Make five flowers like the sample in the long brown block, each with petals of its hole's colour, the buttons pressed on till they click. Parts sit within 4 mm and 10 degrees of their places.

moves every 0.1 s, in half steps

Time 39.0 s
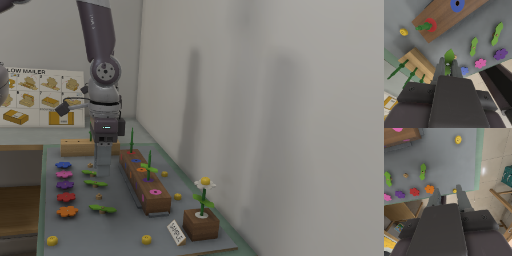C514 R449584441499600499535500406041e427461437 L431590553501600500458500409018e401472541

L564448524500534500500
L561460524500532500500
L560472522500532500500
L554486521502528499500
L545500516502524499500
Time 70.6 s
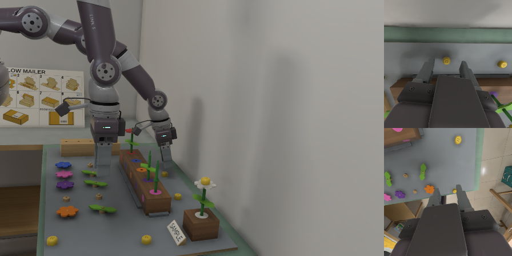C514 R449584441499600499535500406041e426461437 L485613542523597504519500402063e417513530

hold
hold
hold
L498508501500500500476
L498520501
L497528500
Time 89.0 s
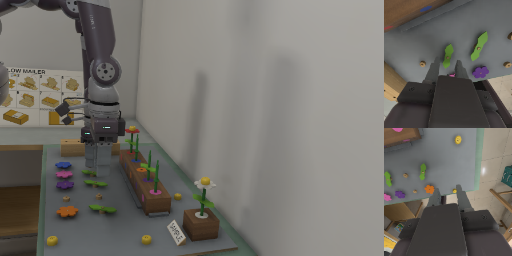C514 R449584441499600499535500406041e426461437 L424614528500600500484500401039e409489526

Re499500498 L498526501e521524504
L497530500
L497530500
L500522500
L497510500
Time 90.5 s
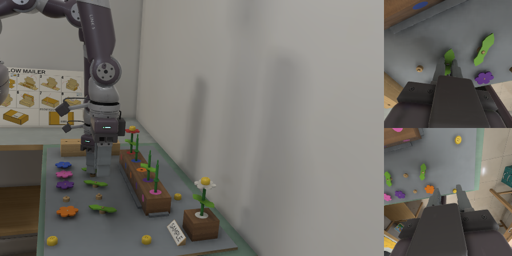C514 R449584441499600499535500406041e426461437 L424619528500600500483500401018e411494526

L511428504500506500500
L522414509500512500500
L534412514498518501500
L545416519498524501500
L554424521500528500500
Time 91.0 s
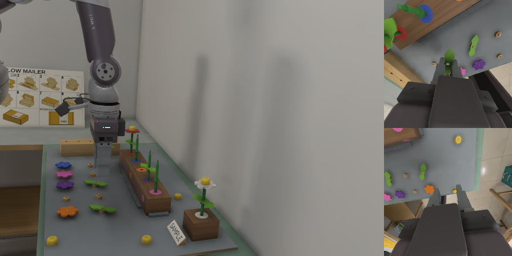C514 R449584441499600499535500406041e426461437 L433596531501600500467500405018e406476527

L561434524500532500500
L564442524500534500500
L564454524500532500500
L562466525502532499500
L558478523502530499500
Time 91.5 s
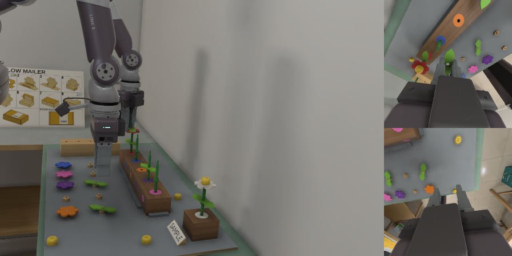C514 R449584441499600499535500406041e426461437 L451583538500600500440500420018e406472529

L550494519500526500500
L535506513500520500500
L519512508500512497500
L505512504
hold
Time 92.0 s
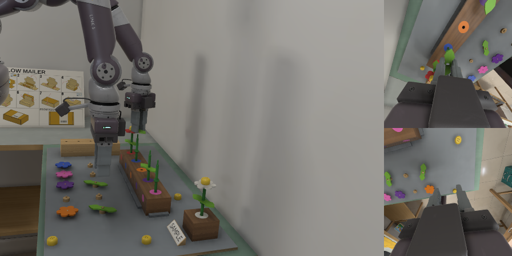C514 R449584441499600499535500406041e426461437 L458585541500600500430500429018e410478531

hold
hold
hold
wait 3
L499500498
L499502498
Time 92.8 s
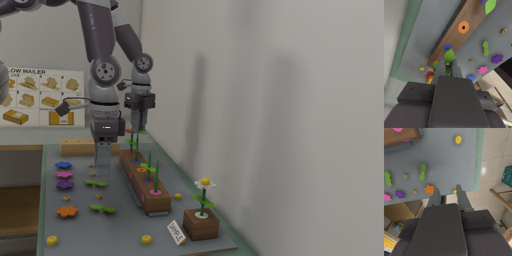C514 R449584441499600499535500406041e426461437 L458586541500600500430500429018e410478531

L497504500
L497506500
L498508501
L498510501
L497510500
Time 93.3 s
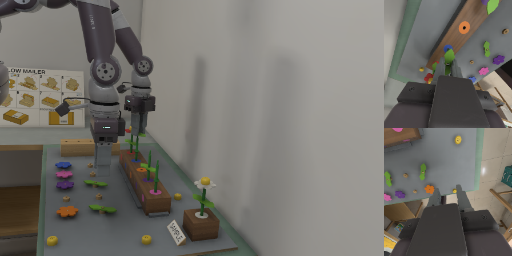C514 R449584441499600499535500406041e426461437 L458588541500600500430500429018e410480531

L497508500
L497508500
L497508500
L497508500
L497508500
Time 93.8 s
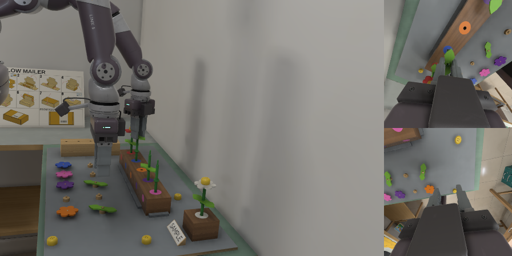C514 R449584441499600499535500406041e426461437 L458591541500600500430500429018e411482531

L500508500
L500508500
L497508500
L497510500
L497510500
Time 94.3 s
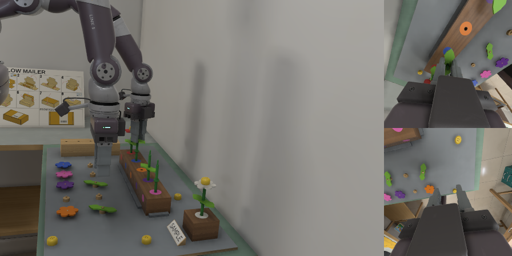C514 R449584441499600499535500406041e426461437 L458594541500600500430500429018e412484531

L497508500
L498508501
L498508501
L497508500
L497508500
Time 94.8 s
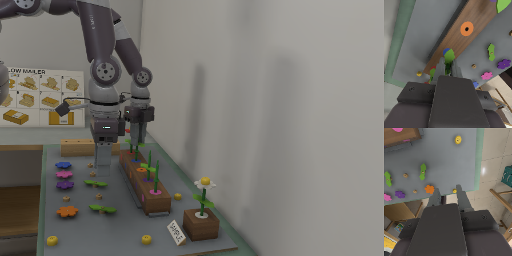C514 R449584441499600499535500406041e426461437 L458597541500600500430500429018e413487531

L497508500
L497508500
L497508500
L500508500
L500510500
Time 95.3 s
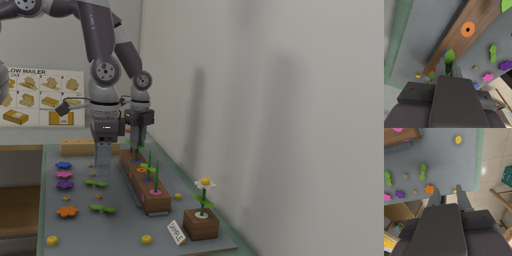C514 R449584441499600499535500406041e426461437 L458600541500600500430500429018e413489531

L497510500
L497508500
L498508501
L498506501
L497502500
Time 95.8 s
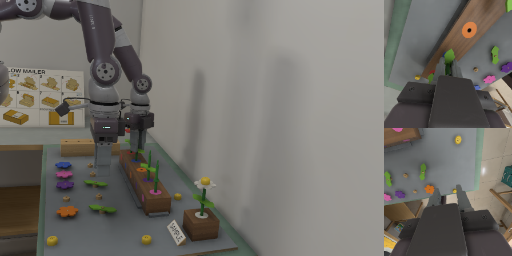C514 R449584441499600499535500406041e426461437 L458602541500600500430500429018e414491532

hold
hold
L497498500500500500515
hold
hold
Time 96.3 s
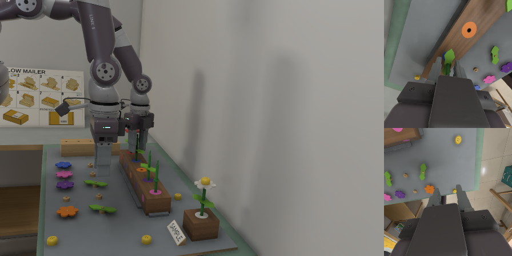C514 R449584441499600499535500406041e426461437 L458602541500600500430500429033e414491531

hold
L497494500
L497480500
L498462501
L500434500
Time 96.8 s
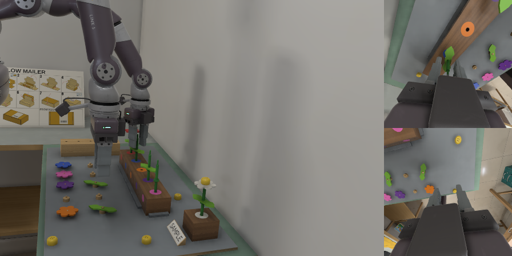C514 R449584441499600499535500406041e426461437 L458596541501600500430500429033e413488531

L494416499500498500500
L477426500500492500500
L457450500500484500500
L434484500498474501500
L417510500498466501500
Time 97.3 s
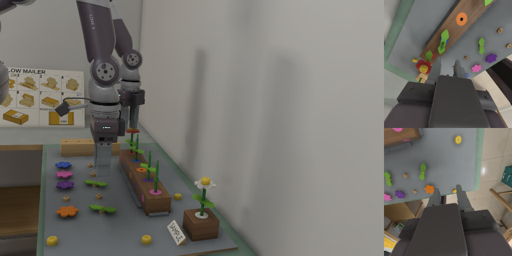C514 R449584441499600500535500406041e426461437 L447584541501600500442500418033e406472531

L412528500500464503500
L413536498501466502500
L413540498500466500500
L413544498500464500500
L412548500501464502500
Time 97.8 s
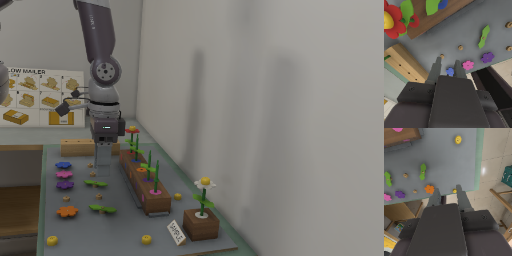C514 R449584441499600499535500406041e426461437 L423596540501600500473500404033e402471534

L412550500500464503500
L413550498500464500500
L414550500500466500500
L420548498500470500500
L432542497500474500500
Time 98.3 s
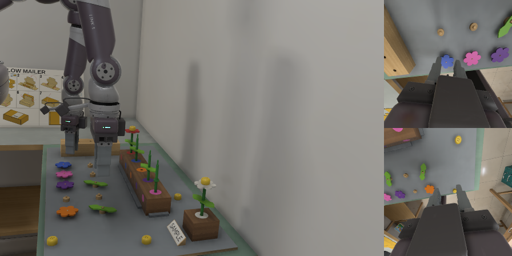C514 R449584441499600499535500406041e426461437 L401610540500600500505500400033e401482540

L453528498500480500500
L472516499500488500500
L486506501
hold
L499498498
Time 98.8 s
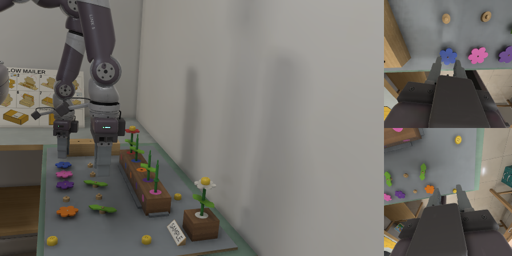C514 R449584441499600499535500406041e426461437 L395613540501600500513500401033e400487543

hold
Re490504497 L499500498500500500532
L498508501
L497518500
L499526498
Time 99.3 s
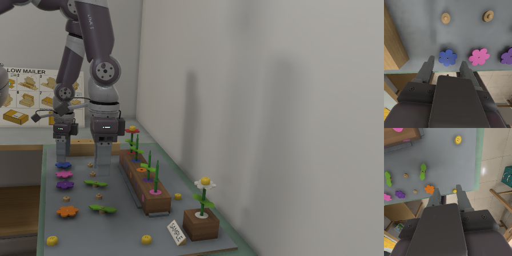C514 R449584441499600499535500406041e425461437 L395616540500600500513500401065e401489543

L500530500
L500528500
L497522500
L497512500
hold
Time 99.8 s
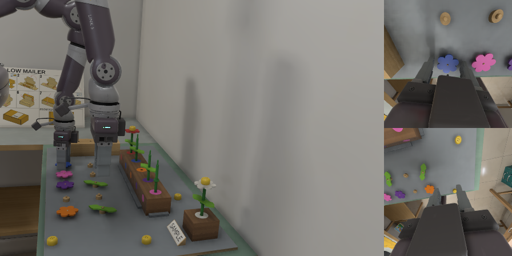C514 R449584441499600499535500406041e425461437 L396622540500600500513500401065e402496544

hold
hold
L497498500500500500460
L497498500500500500460
L499498498500500500460
L499500498500500500490
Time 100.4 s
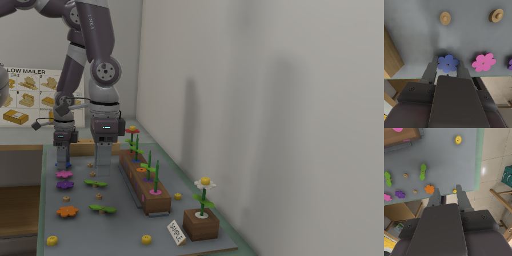C514 R449584441499600499535500406041e425461437 L395622540500600500513500401048e402496544

L500492500500500500490
L500476500500500500490
L514458499500502500500
L538442501500504500500
L558436501500508500500
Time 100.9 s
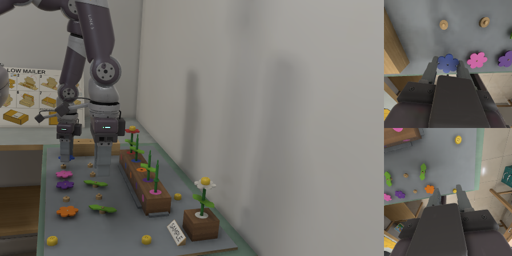C514 R449584441499600499535500406041e425461437 L400614540501600500512500401048e401487541

L570440499500510500500
L578442500500510500500
L581444501500512500500
L581448501500512500500
L583452500500512500500
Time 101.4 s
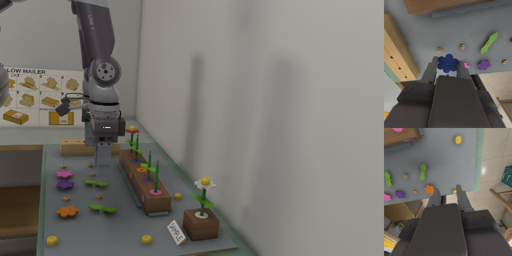C514 R449584441499600499535500406041e425461437 L421598540500600500501500400048e401474534

L586454500500512500500
L587454502499512498500
L586458500499512498500
L586462500500512500500
L580470502500510500500
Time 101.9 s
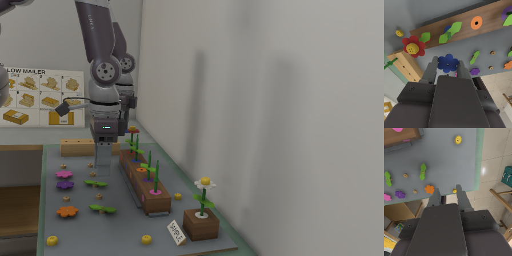C514 R449584441499600499535500406041e425461437 L446586540499600500489500401048e405473531

L568482501500510497500
L548496501500508497500
L528506501
L510508500
hold
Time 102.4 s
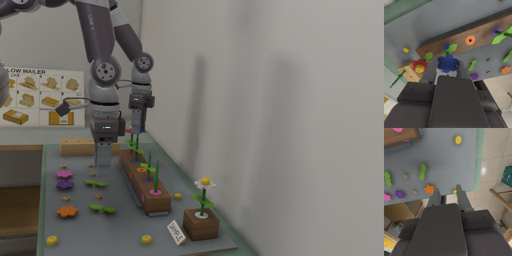C514 R449584441499600499535500406041e425461437 L458585541500600500484500401048e409479530

L497500500
hold
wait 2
L498500501
L498502501
L498504501
